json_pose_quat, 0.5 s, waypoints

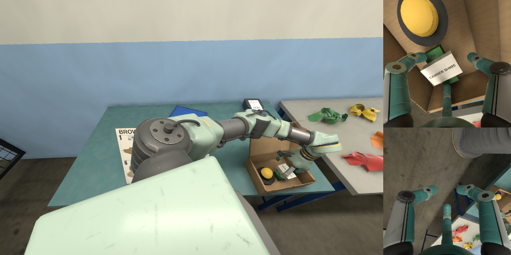R 337 -293 389, 0 0 -100, 34 94 0, 44, tips 0 -30 147, 26 15 147, -26 15 147. L 605 167 55, -3 5 -100, 9 99 5, 92, tips 0 52 147, 45 -26 147, -49 -28 146. Base. Head 69 48. Camera 55 72 688, 23 63 -74, 94 -35 0
{"right": {"position": [0.337, -0.293, 0.389], "rotation": [0.002, -0.174, -0.985, 0.000], "gripper": 0.044, "thumb": [0.000, -0.030, 0.147], "index": [0.026, 0.015, 0.147], "middle": [-0.026, 0.015, 0.147]}, "left": {"position": [0.605, 0.167, 0.055], "rotation": [0.016, -0.046, -0.998, -0.027], "gripper": 0.092, "thumb": [0.000, 0.052, 0.147], "index": [0.045, -0.026, 0.147], "middle": [-0.049, -0.028, 0.146]}, "base": [0.000, 0.000, 0.000], "head": [1.209, 0.838]}

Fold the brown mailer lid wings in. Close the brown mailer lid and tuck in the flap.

{"right": {"position": [0.337, -0.292, 0.389], "rotation": [0.001, -0.174, -0.985, 0.000], "gripper": 0.045, "thumb": [0.000, -0.031, 0.147]}, "left": {"position": [0.597, 0.169, 0.181], "rotation": [0.014, -0.059, -0.998, -0.027], "gripper": 0.089, "index": [0.046, -0.026, 0.147], "middle": [-0.045, -0.027, 0.146]}}
